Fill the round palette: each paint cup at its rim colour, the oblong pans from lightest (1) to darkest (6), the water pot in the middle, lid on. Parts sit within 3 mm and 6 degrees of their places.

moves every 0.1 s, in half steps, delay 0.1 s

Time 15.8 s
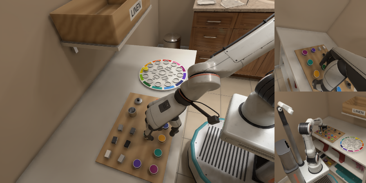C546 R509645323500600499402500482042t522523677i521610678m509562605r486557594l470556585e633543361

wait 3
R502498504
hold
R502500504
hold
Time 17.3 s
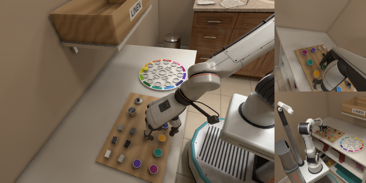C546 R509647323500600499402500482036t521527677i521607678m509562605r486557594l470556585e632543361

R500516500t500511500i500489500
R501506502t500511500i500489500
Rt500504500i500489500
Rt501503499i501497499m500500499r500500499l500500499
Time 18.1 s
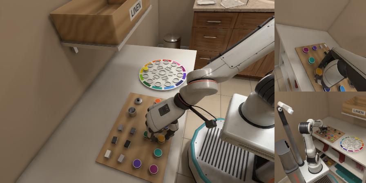C546 R509651323500600499402500482012t521543676i522592677m509562601r486557590l470556581e631543361

R501470502i501492498m500500496r500500496
R500462504m500500496r500501496l500501497
R500462513500502500500m500500496r500501496l500501497
R501468529500506500500m500500496r500501496l500501497
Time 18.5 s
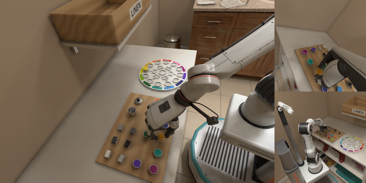C546 R509645324500600499402500482012t522543676i522592677m510562595r486557585l470557577e634543362

R499472552500510500500m500500496r500501496l500501497
R498476571500514500500
R498480589500516500500m500501497r499502498l500501498
R498484602500518500500
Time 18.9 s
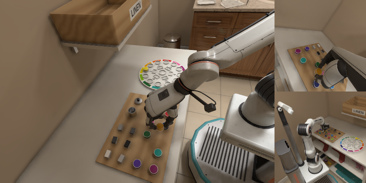C546 R508639336500600498400499491012t522543676i522592677m510562591r486558581l469559573e639543362

R498488606502518499500
R497492609502518499500m500501499r500502499
R495496610502518499500
R496496612503518501500
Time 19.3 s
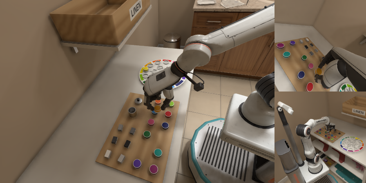C546 R508637358500600498400500504013t522543676i522592677m510564589r486561580l469559572e640543361

R497496609503518501500
R498496606504518498500
R497498609504518498500
R497500609503516501500
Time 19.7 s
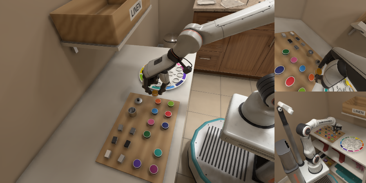C546 R507636382500600498402500517013t522543676i522592677m510564589r486561580l469559572e636543361

R497500609503518501500
R497500609504518500500
R496502607504518500500
R496504607503518501500
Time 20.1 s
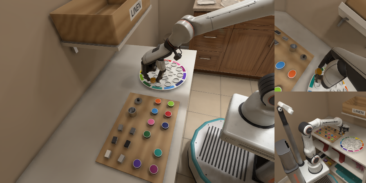C546 R506636405499600498405500530013t522543676i522592677m510564589r486561580l469559572e630543364

R496504607503518501500
R497504609502518499500
R498506606502518499500
R497506605504518500500
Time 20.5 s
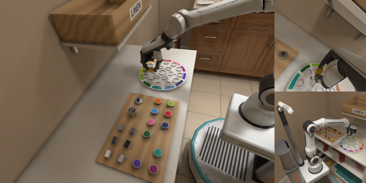C546 R505637428500600497409501542013t522543676i522592677m510564589r486561580l469559572e621544370

R497506596504516500500
R498508584503516501500
R500512565503514501500
R499516550503512501500
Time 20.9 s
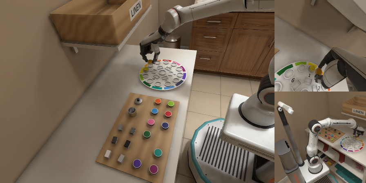C546 R504639448499600498415501553013t522543676i522592677m510564589r486561580l469559572e614546377

R499522530503508501500
R500524518
R501514506
hold
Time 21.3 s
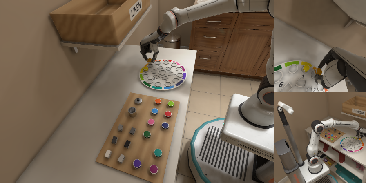C546 R504644454499600498418500557013t522543676i522592677m510564589r486561580l469559572e611548380

hold
R502498499
hold
hold
hold
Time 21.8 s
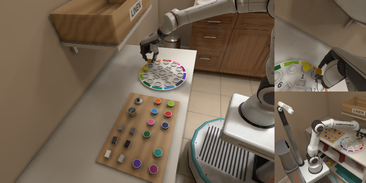C546 R504644454499600499418500557013t522543676i522592677m510564589r486561580l469559572e612548380

R503498496
hold
R502498499
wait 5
R505506497
R507516496
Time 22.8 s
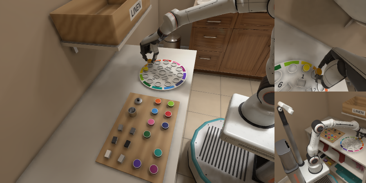C546 R504645454499600499418500557013t522543676i522592677m510564589r486561580l469559572e612548379

R505520497
R504516498
R502514499
R502512499
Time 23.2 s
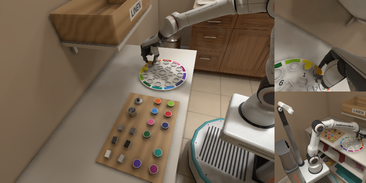C546 R504649454499600499418500557013t522543676i522592677m510564589r486561580l469559572e611548380

hold
hold
hold
R502500499t500504499i500496499
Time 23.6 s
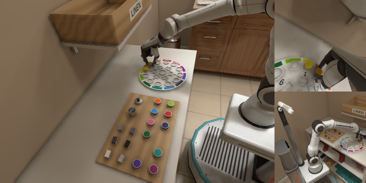C546 R504650454499600499418500557013t522543676i522592677m510564589r486561580l469559572e611548380

Rt500501500i500499500
Rt500499500i500501500
Rt500498500i500502500
R502490499t500498500i500502500
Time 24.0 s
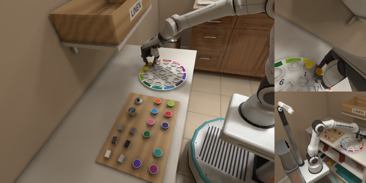C546 R504650454499600499418500557016t521541676i522593678m510564589r486561580l469559572e611548380

R502480499t500497500i500503500
R502468499t500490500i500509500m500498506r500497504l501498504
R504462498t500485500i500514500m500497510r500496505l500498504
R503466487t500486500i500512500m499497511r500498509l501497508
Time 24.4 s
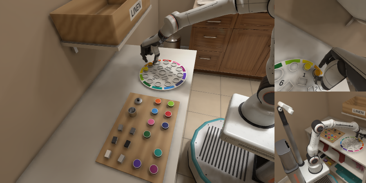C546 R504645453499600499418500557029t521532676i522603678m510562595r486558583l469557575e612547379

R503476474500496500500m499500509r500500506l500499505
R505480453500492500500m499501506r500500503l500500504
R507480434500488500500m500501504r500500503l501500502
R507484416500486500500l501500502
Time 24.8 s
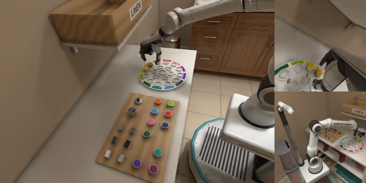C546 R505640444499600500415499552040t521524676i522610678m509562604r486558590l469556581e617545374

R508486406500486500500t500499500r500500503l501500502
R509490399499486498500r500500503l500500502
R507492395497486499500r500499502
R507496400497486499500l500499501
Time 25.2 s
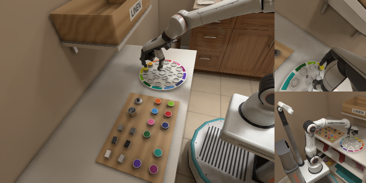C546 R506638423499600500410499543041t521523676i522610678m509562605r486557593l469556584e626543366

R507498400497486499500
R507502400497486499500
R507504400497486499500
R507504400497486499500
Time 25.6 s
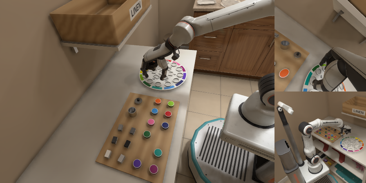C546 R508638401499600500406499534041t521523676i522610678m509562605r486557594l469555584e634543362

R507504400497484499500
R507506409497484499500
R507510420497486499500
R504512437497490499500
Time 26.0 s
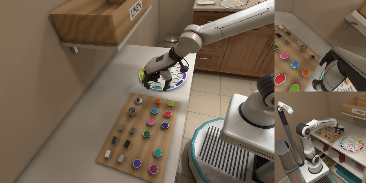C546 R509640381500600501403499523041t521523676i522610678m509562605r486557594l469555584e639543361

R504516455496492500500
R503522471496494502500
R502524481498496501500
R501514493
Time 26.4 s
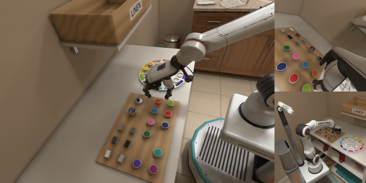C546 R510644374499600500402499519041t521523676i522610678m509562605r486557594l469555584e639543361

R502504499
hold
hold
hold
hold
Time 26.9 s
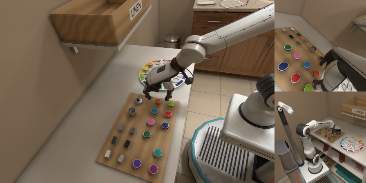C546 R510645374499600499402499519041t521523676i522610678m509562605r486557594l469555584e639543361

hold
R501500502
hold
R501498502
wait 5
R501516502t500507500i500496500
R501532502t500512500i500490500
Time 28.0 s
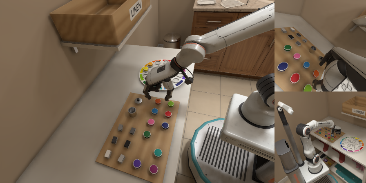C546 R510646374499600499402499518039t521524676i522609678m509562605r486557594l469555584e638543361

R503532501t500512500i500489500
R502518499t500511500i500490500
R502508499t500510500i500490500
R501502502t500509500i500490500
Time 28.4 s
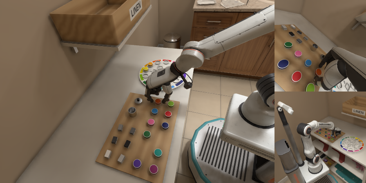C546 R510651374499600499402500519017t521539676i522595678m509561605r486557594l469555584e636543361

Rt501500500i500498500l501500500
Rt500503499i500496499m500500497r500501497l501501498
Rt501508498i501492498m500500495r500500496l501501496
R502492499i501493498r500500496
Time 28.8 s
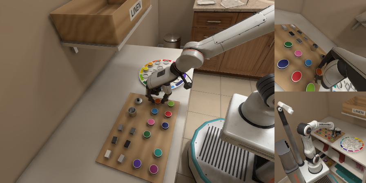C546 R510651374499600499402500519013t522542676i522591678m509562602r486557591l470556582e636543361

R502484499t501509498i501492498m500500495r500500496l501501496
R501470502m500500496r500500496l501501497
R502462504499502498500t500509498m500500496r500500496l500501497
R503462514499504498500m500500496r499501496l500501497
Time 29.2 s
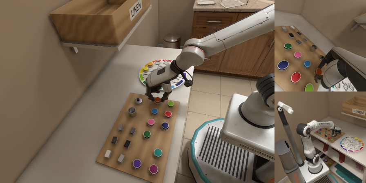C546 R510646374500600499402500519012t522543676i522591678m509562597r486557586l470557578e639543361

R504468529500506500500m500500496r499501496l500501497
R504470552500508500500m500500496r500501496l500501497
R507472571500512500500m500501496r500501497l500501497
R510480589500514500500
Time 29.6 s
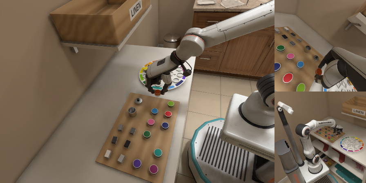C546 R510639384499600499403500525012t521543676i522591678m509562591r486558581l469559574e640543360

R510484603502516499500m500502498r499502498
R511490609502516499500
R510492612502516499500
R511496609502516499500
